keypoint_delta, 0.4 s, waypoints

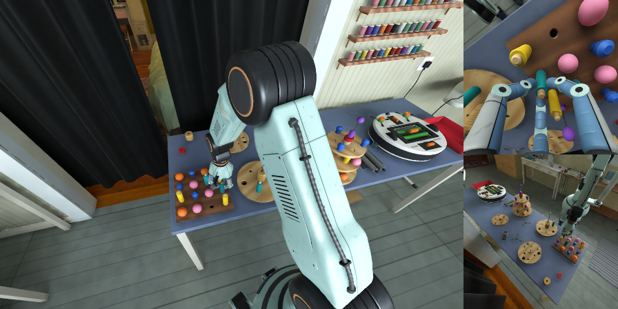R -41 670 438, 0 100 0, -71 0 70, 19, tips 0 -16 147, 16 9 147, -15 9 148. Base. Camera 745, 0 74 67, 100 0 0

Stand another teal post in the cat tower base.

R500494500488501512512501488t500509495i488493493m512493493
